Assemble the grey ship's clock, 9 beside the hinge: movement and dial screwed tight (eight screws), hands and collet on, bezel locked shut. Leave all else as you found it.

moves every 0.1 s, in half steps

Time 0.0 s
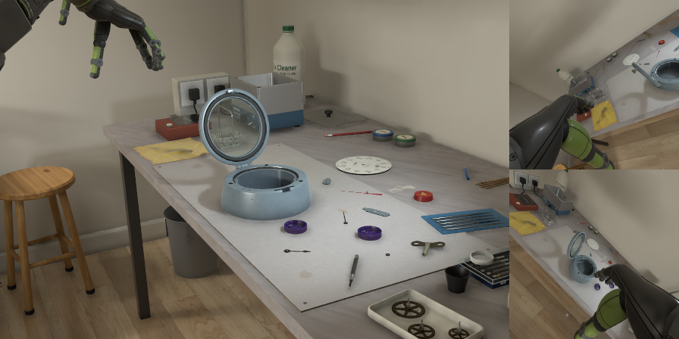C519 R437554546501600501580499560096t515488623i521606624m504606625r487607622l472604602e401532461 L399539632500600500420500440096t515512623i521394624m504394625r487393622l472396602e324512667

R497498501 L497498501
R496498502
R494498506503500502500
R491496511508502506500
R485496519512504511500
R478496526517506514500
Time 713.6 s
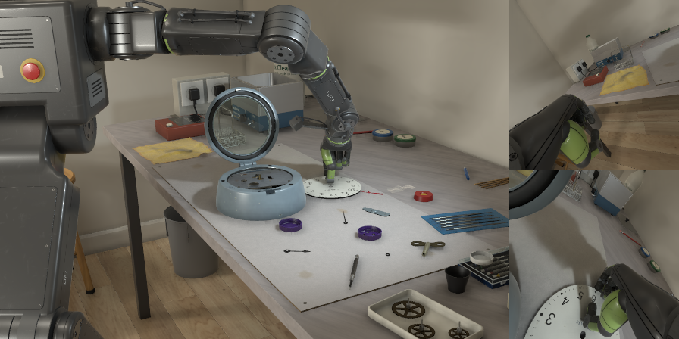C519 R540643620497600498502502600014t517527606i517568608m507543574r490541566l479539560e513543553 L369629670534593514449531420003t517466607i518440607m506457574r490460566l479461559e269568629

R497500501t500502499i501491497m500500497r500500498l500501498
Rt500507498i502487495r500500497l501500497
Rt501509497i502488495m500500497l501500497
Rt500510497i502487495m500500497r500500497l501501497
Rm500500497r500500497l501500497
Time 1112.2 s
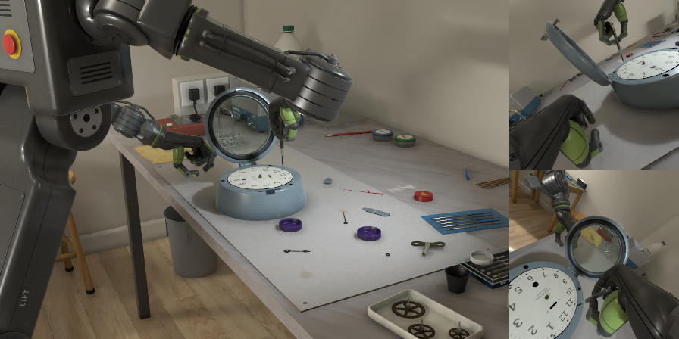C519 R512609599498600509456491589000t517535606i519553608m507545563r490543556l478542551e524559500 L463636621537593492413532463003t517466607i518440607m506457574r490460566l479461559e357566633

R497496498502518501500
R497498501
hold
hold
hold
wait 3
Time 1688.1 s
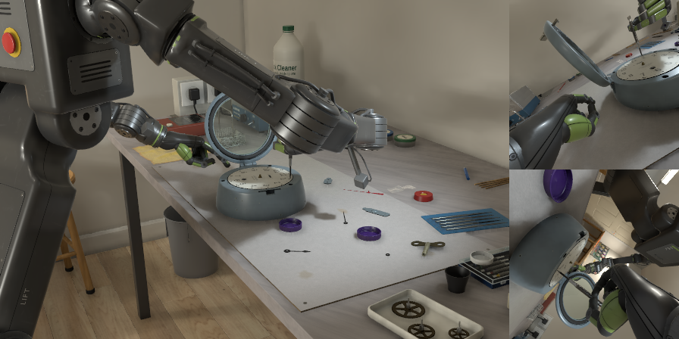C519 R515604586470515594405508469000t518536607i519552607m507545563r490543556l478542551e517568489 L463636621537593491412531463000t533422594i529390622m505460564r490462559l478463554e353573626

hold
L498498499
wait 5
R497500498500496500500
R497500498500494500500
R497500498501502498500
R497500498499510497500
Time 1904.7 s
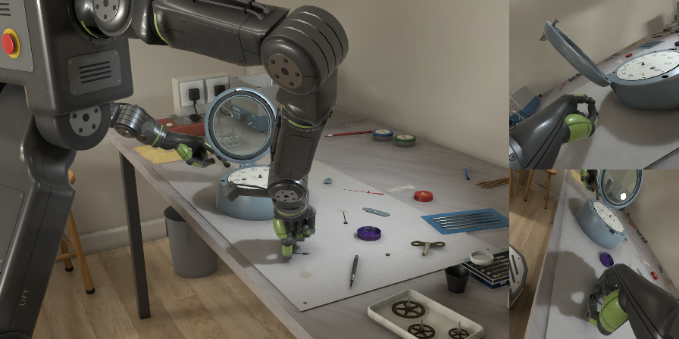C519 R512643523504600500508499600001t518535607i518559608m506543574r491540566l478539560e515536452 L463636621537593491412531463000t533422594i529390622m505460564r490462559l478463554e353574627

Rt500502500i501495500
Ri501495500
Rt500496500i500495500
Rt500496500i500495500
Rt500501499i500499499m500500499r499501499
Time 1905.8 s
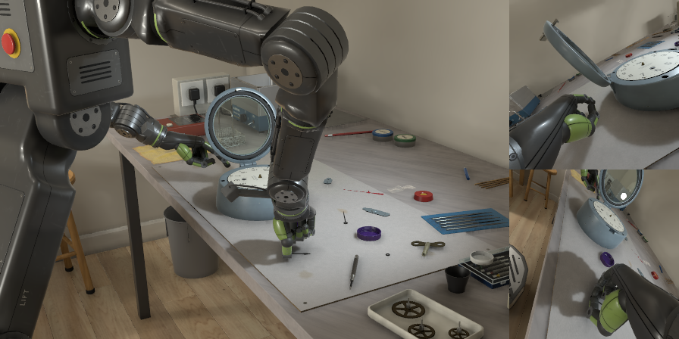C519 R511643522504600500508499600000t518538605i519551606m506543569r490540561l479539556e515536452 L463636621537593491412531463000t533422594i529390622m505460564r490462559l478463554e353574627

Ri500499500m500501498
Rr500501499l500501499
Rr499501499
Ri500498500m500500499
hold
Rr500501499
R498498499t500502499
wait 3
Ri500498499
hold
R497500501
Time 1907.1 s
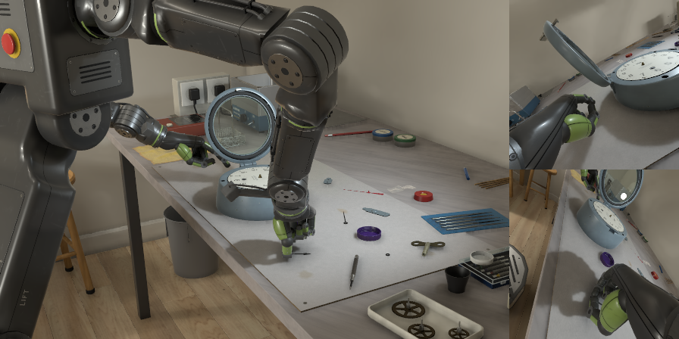C519 R511643522504600500508499600000t517539605i519550607m506544566r490542559l478540554e515536452 L463636621537593491412531463000t533422594i529390622m505460564r490462559l478463554e353574627

hold
hold
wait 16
R498496499
R498492499
R497492501
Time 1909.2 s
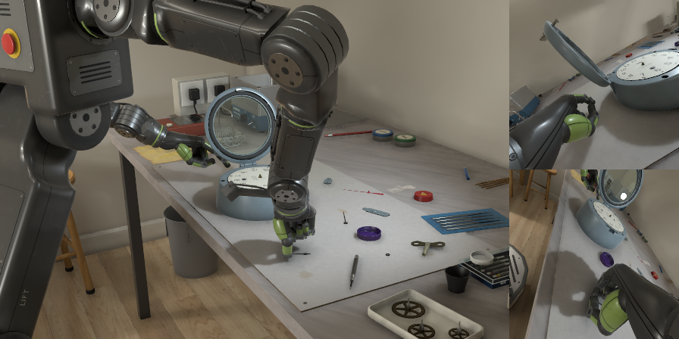C519 R511643522504600500508499600000t517539605i519550607m506544566r490542559l478540554e515535452 L463636621537593491412531463000t533422594i529390622m505460564r490462559l478463554e353574627

R497492501
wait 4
Rt500502500i500499500m500500501r500500501
hold
Rm500500502
Rl501500501
Ri500498499
hold
hold
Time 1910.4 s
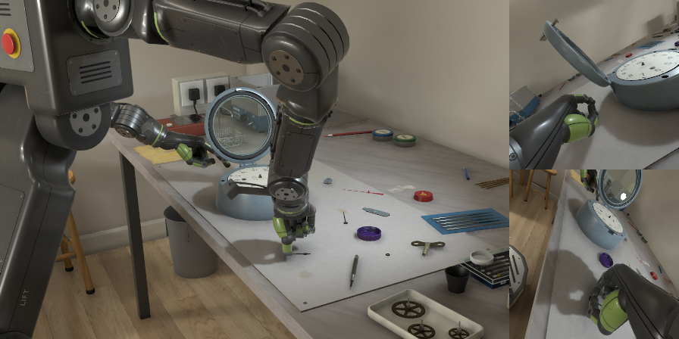C519 R511642522504600500508499600000t517539606i519551607m506544568r490542560l479540555e515535452 L463636621537593491412531463000t533422594i529390622m505460564r490462559l478463554e353574627

R497500501
hold
R498500499r500499500
R498500499
R497500501
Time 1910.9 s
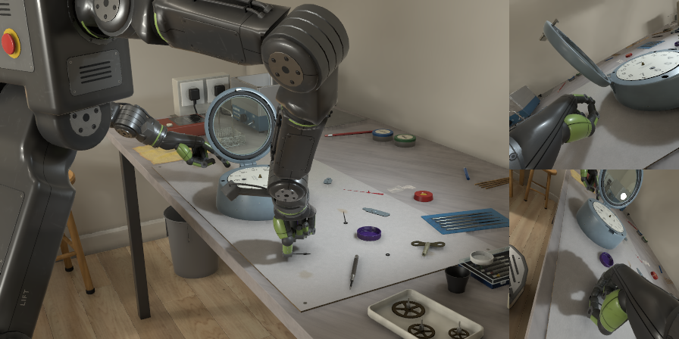C519 R511643522504600500508499600000t517539606i519551607m506544568r490541560l479540555e515535452 L463636621537593491412531463000t533422594i529390622m505460564r490462559l478463554e353574627

R497500501
hold
R497500501
R497500501
R497502498t501503499i501497499
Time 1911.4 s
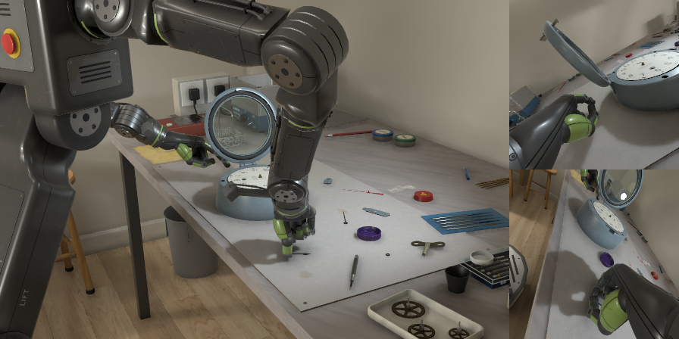C519 R511643523504600500508499600000t517539606i519550607m506544568r490541560l479540555e515536452 L463636621537593491412531463000t533422594i529390622m505460564r490462559l478463554e353574627

R498498499m500500499l500500499
Rr500501499
hold
Rt500504498
hold
Rm500500499
R497498498
hold
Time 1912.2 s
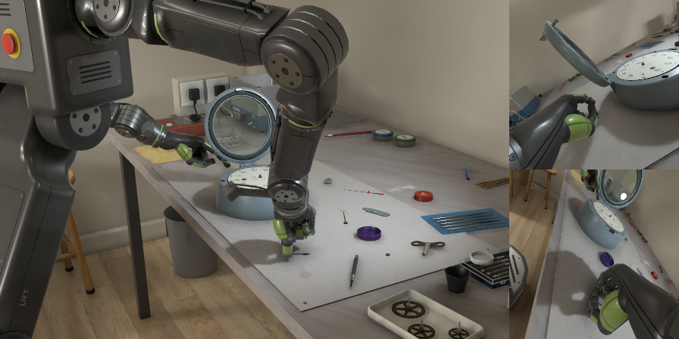C519 R511643522504600500508499600000t517539606i520550608m506544566r490542559l479540554e515535452 L463636621537593491412531463000t533422594i529390622m505460564r490462559l478463554e353574627

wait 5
R497496501t501502499i500498499m500500501
R497492501
Rt501503498r500500501
Rr499500500
hold
Rr500500499
Rt500503499
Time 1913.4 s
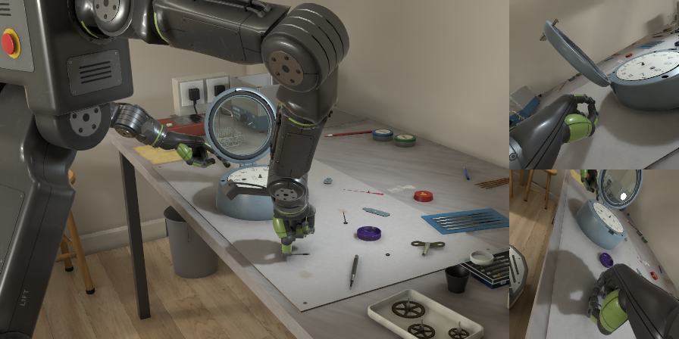C519 R511642522504600500508499600000t518539606i520550608m506544567r490542559l478540554e515535452 L463636621537593491412531463000t533422594i529390622m505460564r490462559l478463554e353574627

R499496497502500494500t500501499i499501499m500500501r500500501l500500501
R499494497502500487500t500495501i499508500m500500505r500498503
R499494497503500485500t500491501i498512500m500500506r500497504l501498503
R499494497503500485500t500492502i499510501m500500505r500498504l501498503
R498496499502500489500t500496500r500500502l501499503
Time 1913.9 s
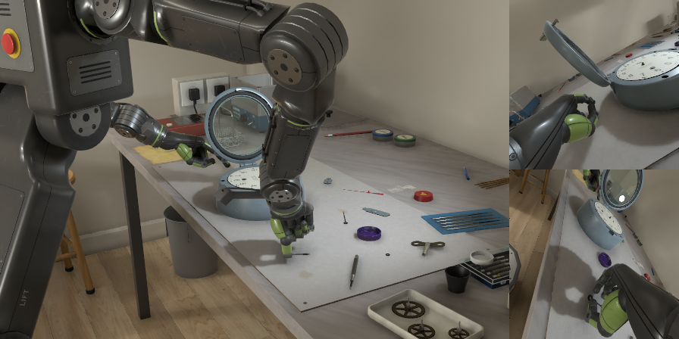C519 R512642522514599502508497600006t517532607i518561608m507544573r490539563l479539557e515535452 L463636621537593491412531463000t533422594i529390622m505460564r490462559l478463554e353574627

R498496499r500500502
Rm500500501r500501501
Rr500501501l500500501
Rr500501501
Rl500500501
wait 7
R496502499
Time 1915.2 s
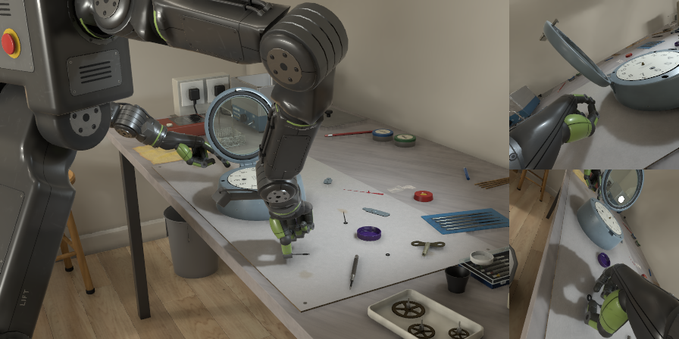C519 R512641522515599503508496600008t517531607i518563608m507544574r490540566l479539559e515534452 L463636621537593491412531463000t533422594i529390622m505460564r490462559l478463554e353574627

R495504497
hold
hold
R497498501
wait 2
R497500501
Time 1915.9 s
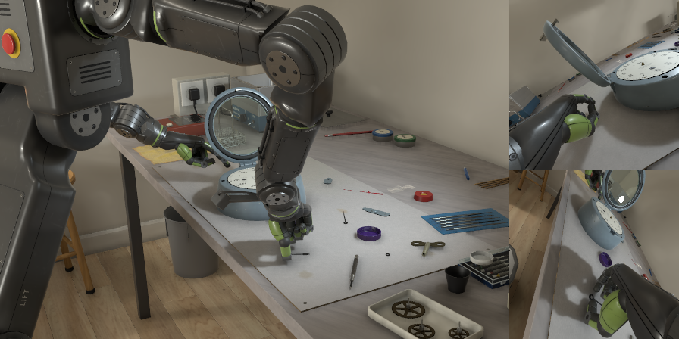C519 R512642521515599503508496600008t517531607i518563608m507544574r490540566l479539559e514535451 L463636621537593491412531463000t533422594i529390622m505460564r490462559l478463554e353574627

hold
R498502499
hold
R498500499
R498498499i499501500
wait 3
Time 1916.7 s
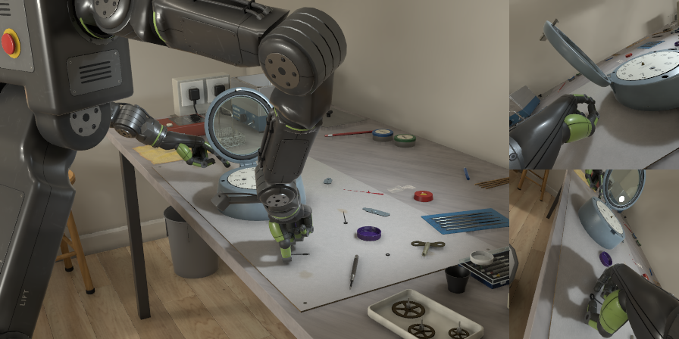C519 R512643521515599503508496600008t517531606i518563608m507544574r490540566l479539559e514536451 L463636621537593491412531463000t533422594i529390622m505460564r490462559l478463554e353574627

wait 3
R497500501
hold
R497502501
Rt500499500
hold
hold
R498500499
hold
hold
Rt500504501i500496501
hold
R498502499t500504500i500495500
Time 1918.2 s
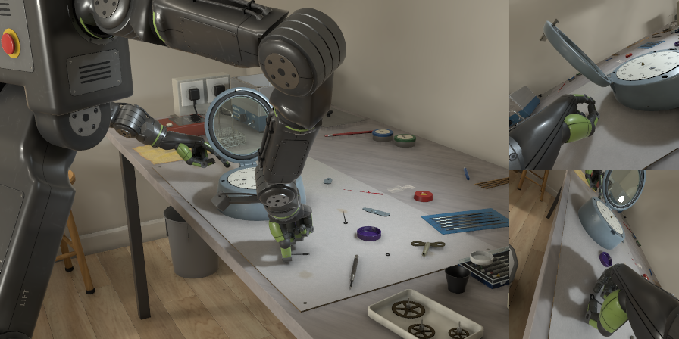C519 R512643522515599503508496600004t517533607i518561608m507544574r490540566l479539559e514536451 L463636621537593491412531463000t533422594i529390622m505460564r490462559l478463554e353574627

Rt500503500i500495500
Ri500495500
Rt500497500i500496500
Rt500499499i500499499m500500499
Rt501502498i501498498m500500497r500500497l501501498
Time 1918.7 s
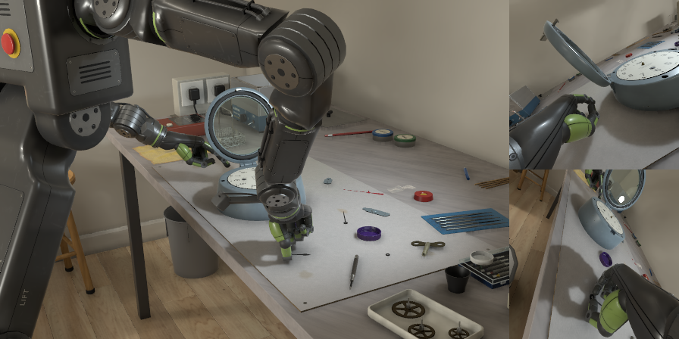C519 R512643522515599503508496600002t517533606i519556607m507544574r490540566l479539559e514536451 L463636621537593491412531463000t533422594i529390622m505460564r490462559l478463554e353574627

Ri500499499
Ri500498500m500500497r500500497l501500497
Ri500497500m500500497r500500497l500500498
Rm500500497r500500497l500500498
R498502499m500500497r500500497l500500498
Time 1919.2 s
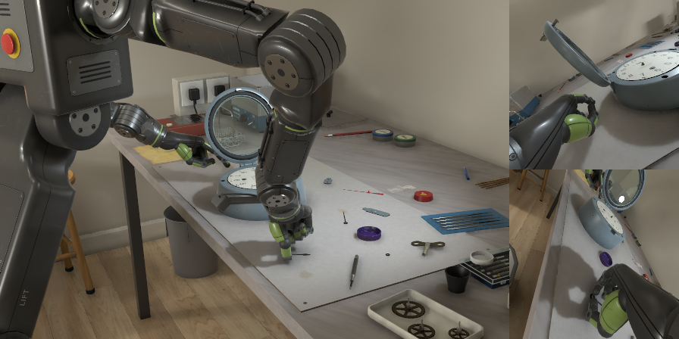C519 R512643522515599503508496600000t517535606i519556607m507544569r490540561l479539556e514536451 L463636621537593491412531463000t533422594i529390622m505460564r490462559l478463554e353574627

hold
Rt500503499m500500497r500501498l500501498
hold
hold
Rt501503499m500501499r499501499l500501499
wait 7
R498502499
R498500499
hold
hold
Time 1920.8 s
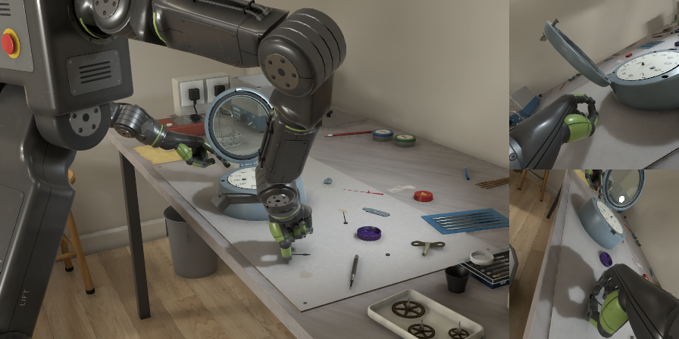C519 R512643522515599503508496600001t517534606i519555607m507545565r490542558l478541552e514536451 L463636621537593491412531463000t533422594i529390622m505460564r490462559l478463554e353574627

hold
R498500499
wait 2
R498498499
hold
Rt500503499i500498499r500501499
Ri500498500
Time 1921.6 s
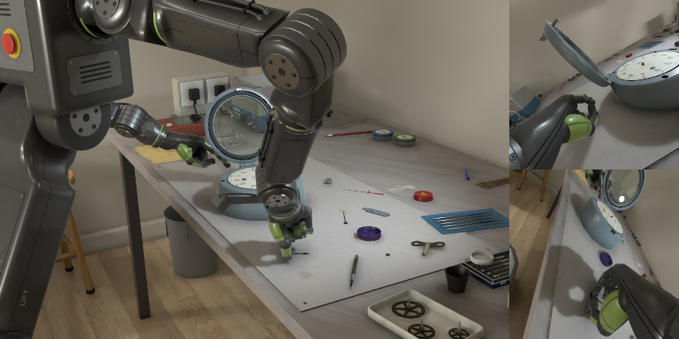C519 R512643521515599503508496600000t518538605i519552606m507545565r490542557l478541552e514536451 L463636621537593491412531463000t533422594i529390622m505460564r490462559l478463554e353574627

hold
Rt500502500i500498500
hold
Ri500498500
Rt500502499
R498496499t500501500i500499500r500500501
R498496499m500499502r500499502l501499501
Rl501499502
Rm500499502r500500502
Rr500500501
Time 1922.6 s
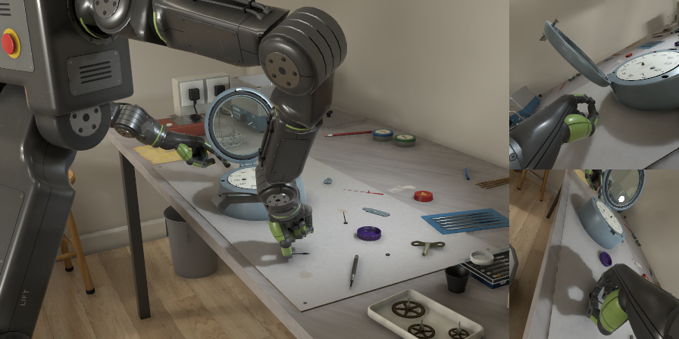C519 R512643521515599503508496600000t518539606i519552607m507543567r490542560l479540554e514536451 L463636621537593491412531463000t533422594i529390622m505460564r490462559l478463554e353574627

Rm500500501
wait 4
R498494499500500507500m500500501r500500501l500500501
R499492497499500512500t500499500i500502500m500500502r500500502l500500502
R501492498500500514500t500496501i499507501m499501504r500498503
R499494497500500514500t500494501i499509500m499501504r500498504l500500502
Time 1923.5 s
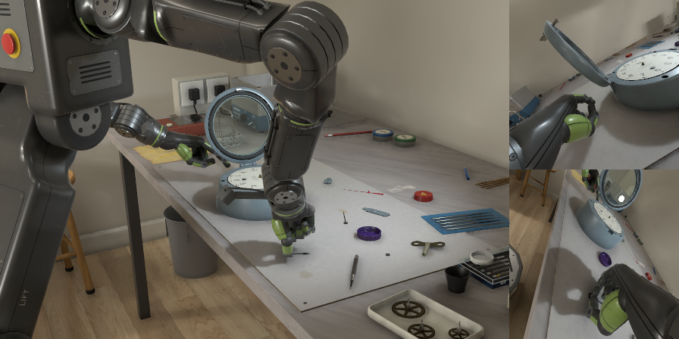C519 R512642521508600503508497600000t518538606i519554607m507544570r490541562l478540556e515534452 L463636621537593491412531463000t533422594i529390622m505460564r490462559l478463554e353574627

hold
R498496499i499503500m500500502r500500502l500500502
hold
Rm500500501r500501501
Rm500499501
hold
Rl501499501
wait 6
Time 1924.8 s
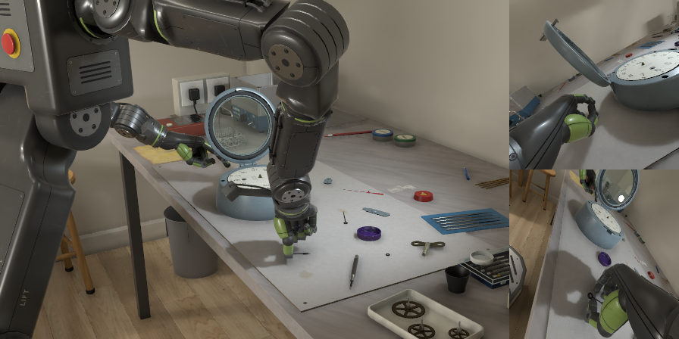C519 R512642521505600502508497600004t518533607i518561608m506543574r490540566l479539559e515533452 L463636621537593491412531463000t533422594i529390622m505460564r490462559l478463554e353574627

R495502504
R493504507
R494502506
hold
hold
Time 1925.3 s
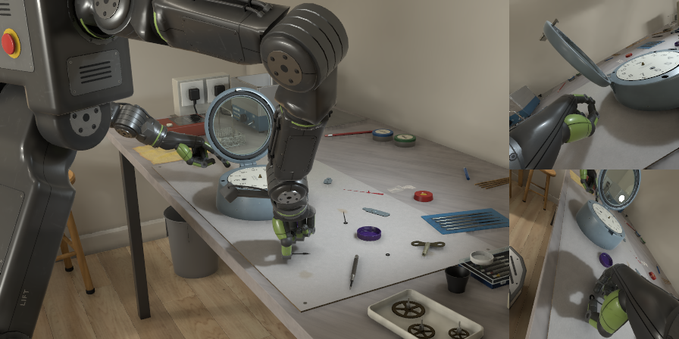C519 R511642522505600502508497600004t518533607i518561608m506543574r490540566l479539559e515535452 L463636621537593491412531463000t533422594i529390622m505460564r490462559l478463554e353574627

hold
R498498499
R498500499
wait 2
R498498499
hold
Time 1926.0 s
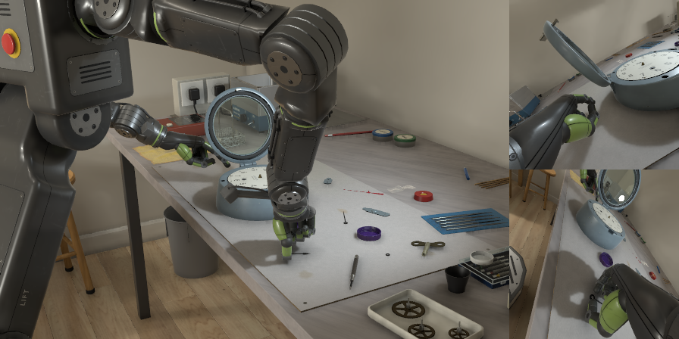C519 R511643522505600502509497600004t518533607i518561608m506543574r490540566l479539559e515535452 L463636621537593491412531463000t533422594i529390622m505460564r490462559l478463554e353574627

hold
hold
Rt500505500i501495500
hold
Ri501495500
Ri500495500
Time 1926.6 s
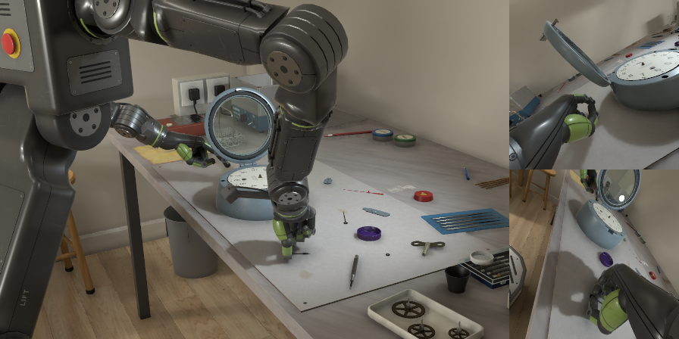C519 R511643522505600502508497600000t518538607i519556608m506543574r490540566l479539559e515535452 L463636621537593491412531463000t533422594i529390622m505460564r490462559l478463554e353574627

Ri500495500
Rt500501500
Rt500504500
hold
Rt500500499
Rt500501499i500497499m500500499r500500499l500500499
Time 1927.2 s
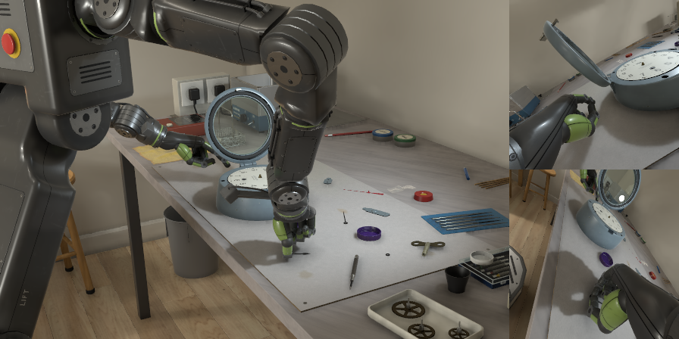C519 R511643522505600502508497600000t517539607i519552608m506543574r490540566l479539559e515535452 L463636621537593491412531463000t533422594i529390622m505460564r490462559l478463554e353574627

Rm500500498r500500498l500500498
Rr500500497
Rm500501498
Rl500500499
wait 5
R498496499500500493500t500501499i500499499
R500494500497500486500t500498499i499504499m500500502r500500501l500500501
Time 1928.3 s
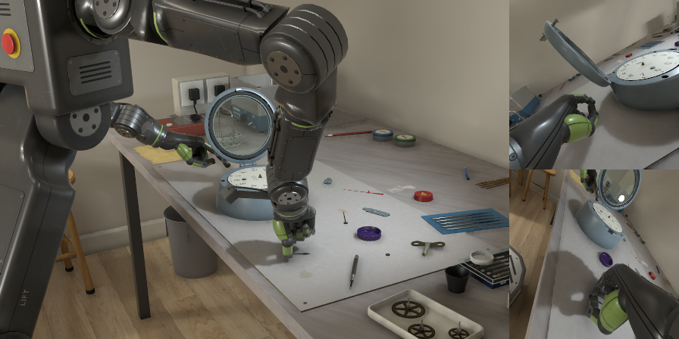C519 R512643522506600502508497600000t517539607i519551608m506544570r490540563l478539557e515535452 L464636621537593491412531463000t533422594i529390622m505460564r490462559l478463554e353574627

R499492497495500482500t500494501i499509500r500500502l500500502
R501492496494500479500t500493501i499509500m500500502
R499494497496500481500t500495500m500500502r500500502l500500502
R498494499497500483500
R499496497498500489500l501500501
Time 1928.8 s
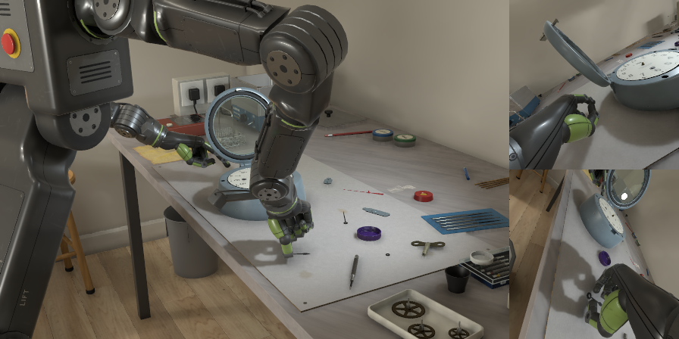C519 R513641521523597498508500600005t517532606i518561608m506544574r490540566l478539559e515535452 L463636621537593491412531463000t533422594i529390622m505460564r490462559l478463554e353574627

hold
hold
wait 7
R493500503
R489504505
hold
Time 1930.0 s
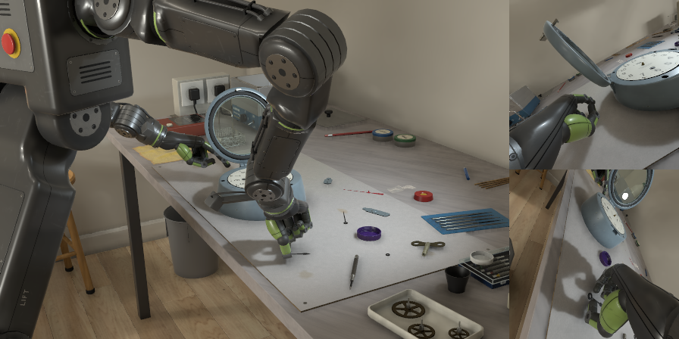C519 R512642521525597498508500600005t517532606i518561608m506544574r490540566l479539560e514537452 L463636621537593491412531463000t533422594i529390622m505460564r490462559l478463554e353574627

hold
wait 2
R498500499
R498502499
R497502501
R497500501
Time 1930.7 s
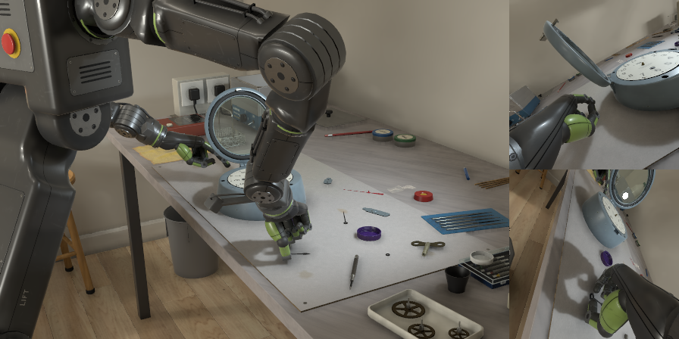C519 R512643521525597498508500600005t517532606i518561608m506544574r490540566l479539560e514538452 L463636621537593491412531463000t533422594i529390622m505460564r490462559l478463554e353574627

R497500501
R498502499
R498498499
Ri499501501
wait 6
Ri499501501
hold
hold
R497500501
Ri499502501
hold
hold
hold
R498502499
hold
hold
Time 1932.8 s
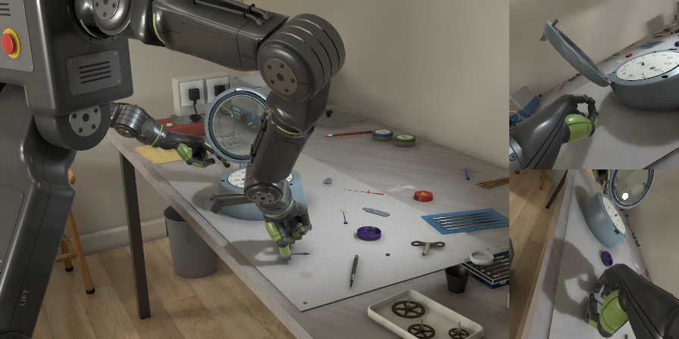C519 R512643521525597498508500600005t517532606i518561607m506544574r490540566l479539560e514538452 L463636621537593491412531463000t533422594i529390622m505460564r490462559l478463554e353574627

hold
Ri499502502
hold
Ri499503502
hold
hold
hold
R498504499
Ri499503503
hold
hold
R498504499
hold
Ri499504503
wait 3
R498506499
Ri499505504
hold
hold
Rt500505500i500497502
Ri500496501
Ri500496501
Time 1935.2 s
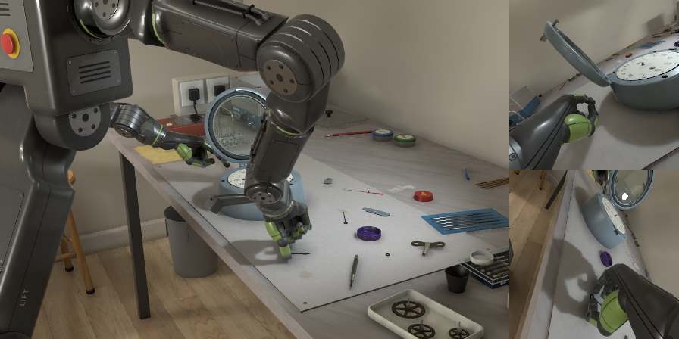C519 R512643522525597499508499600001t517536606i518558607m506544574r490540566l479539560e514538452 L463636621537593491412531463000t533422594i529390622m505460564r490462559l478463554e353574627

Ri500495500
Rt500501500
Rt500502500i500501500
Rt500502500
Rt500503500
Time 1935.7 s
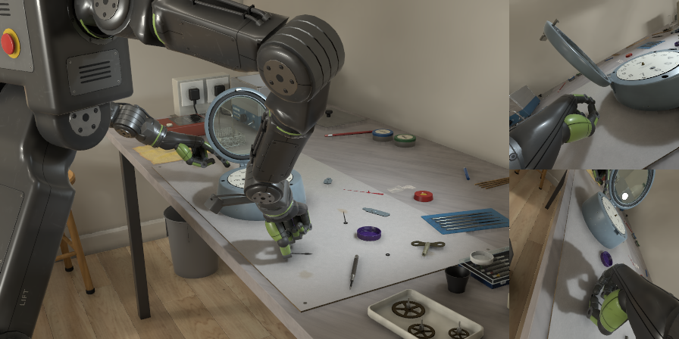C519 R512643522525597499508499600000t517539606i519557606m506544574r490540566l479539560e514538452 L463636621537593491412531463000t533422594i529390622m505460564r490462559l478463554e353574627

Rt500503501
Rt500503501
Rt501498500
Rt501500499i500498500m500500499r500500499l500500499
Rt501501499m500500497r500500497l500500497
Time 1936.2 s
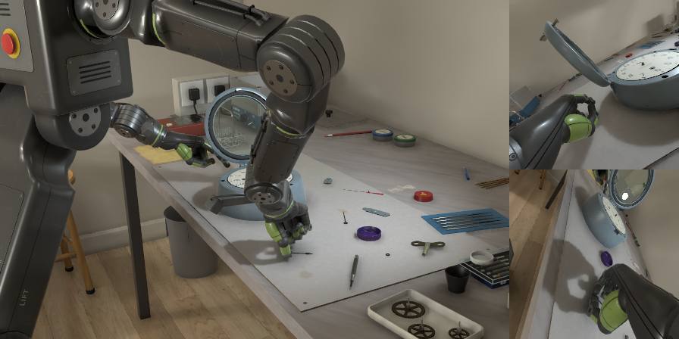C519 R512643522525597499508499600000t518541605i519557606m506544573r490540565l479539559e514538451 L463636621537593491412531463000t533422594i529390622m505460564r490462559l478463554e353574627

hold
Rm500500497r500500497l500500497
Rm500500497r500500497
Rm500500497l500501498
Rm500500497r500501498l500501498
hold
Rr500501499
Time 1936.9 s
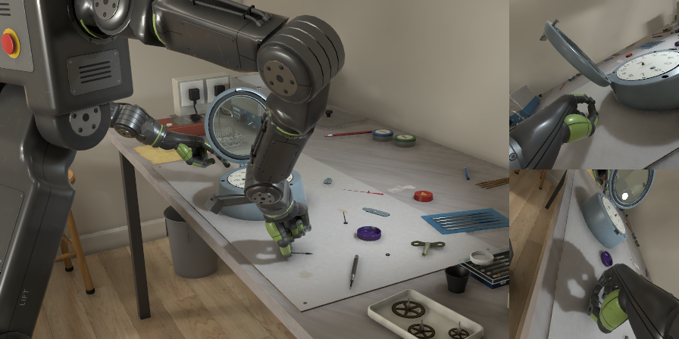C519 R512643522525597499508499600000t518542605i519556606m507544567r490541560l478540554e514538452 L463636621537593491412531463000t533422594i529390622m505460564r490462559l478463554e353574627

Rm500500499
hold
hold
hold
hold
hold
Rr499501499
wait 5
R496502495
R496500495
R498498496
R498496496
Ri500499500
